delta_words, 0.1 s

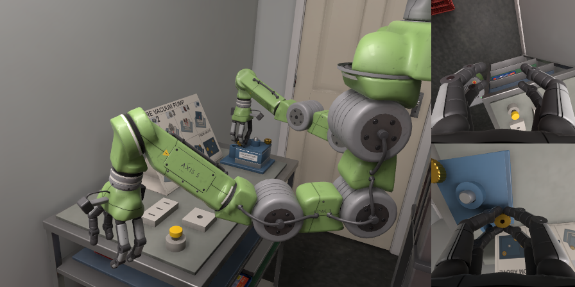R 131 521 1391, 0 100 0, -54 0 -84, 0, tips 19 -8 145, 18 8 145, -18 6 145, -18 -6 145. L -184 468 601, -20 98 -1, -72 -14 68, 59, tips 18 38 147, 18 -38 147, -18 -38 147, -18 38 147. Base. Camera 644, 2 36 93, 100 -5 0

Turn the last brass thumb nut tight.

R right 1 up 1 cw 29 close 1t499508496i500488494m500486493r500514492 L right 0 tipaway 0 open 1t500500500i500500500m500500500r500500500 B500500500
